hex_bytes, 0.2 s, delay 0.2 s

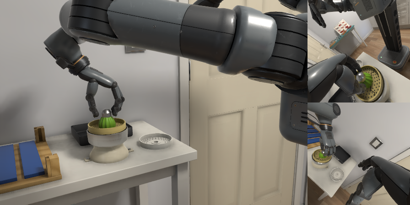R 109 31 831, 0 100 0, -57 0 82, 96, tips 17 -13 122, 29 106 123, 6 107 125, -18 107 121. L -149 207 814, 1 100 1, -97 1 -23, 37, tips 16 -20 124, 26 -73 125, 6 -74 124, -15 -74 121. Base. Camera 344, -1 22 97, 100 4 0

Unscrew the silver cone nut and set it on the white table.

8008008008008008000008008008008008008008008008008008008007FF8028047EE7FFBA5CB07FB7D77E780B7FD7F48007DD7F47F580C801800800800
